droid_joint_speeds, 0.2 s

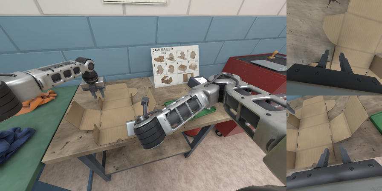R joints 80 27 -102 134 31 -99 108, 380 -63 73, 67 0 -74, 1 -100 1, 34. L joints 89 14 -97 46 90 -77 34, 626 138 72, 14 0 -99, 1 -100 0, 34. Torso joints 412. Base. Head -13 39. Camera 122 -20 446, 75 -18 -63, -23 -97 0

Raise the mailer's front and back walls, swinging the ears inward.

[-0.22, -0.09, -0.20, -0.18, -0.33, 0.10, 0.04, 0.73, -0.20, -0.05, 0.00, -0.09, -0.10, 0.17, -0.01, 0.73, 0.002, 0.000, 0.000, 0.00, 0.00, 0.00]
